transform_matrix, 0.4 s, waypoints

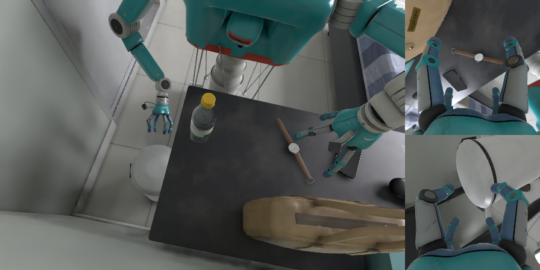R 350 -266 439, 87 12 -47, -36 81 -46, 86, tips 0 -49 123, 49 0 123, 0 50 123, -50 0 123. L 499 215 930, -1 0 -100, 0 -100 0, 126, tips 0 73 123, 73 0 123, 0 -73 123, -73 0 123. Camera 732 -90 1348, -41 3 -91, -18 98 11
right matrix: -0.331 -0.357 0.873 0.350 -0.573 0.811 0.115 -0.266 -0.750 -0.462 -0.473 0.439; gripper: 0.086; thumb: 0.000 -0.049 0.123; index: 0.049 0.000 0.123; middle: 0.000 0.050 0.123; ring: -0.050 0.000 0.123
left matrix: 1.000 -0.001 -0.005 0.499 -0.001 -1.000 0.000 0.215 -0.005 0.000 -1.000 0.930; gripper: 0.126; thumb: 0.000 0.073 0.123; index: 0.073 0.000 0.123; middle: 0.000 -0.073 0.123; ring: -0.073 0.000 0.123

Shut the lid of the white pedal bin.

right matrix: -0.328 -0.356 0.875 0.346 -0.572 0.812 0.116 -0.267 -0.752 -0.462 -0.470 0.443; thumb: 0.000 -0.050 0.123; index: 0.050 0.000 0.123
left matrix: 1.000 -0.001 -0.005 0.500 -0.001 -1.000 0.000 0.215 -0.005 0.000 -1.000 0.929
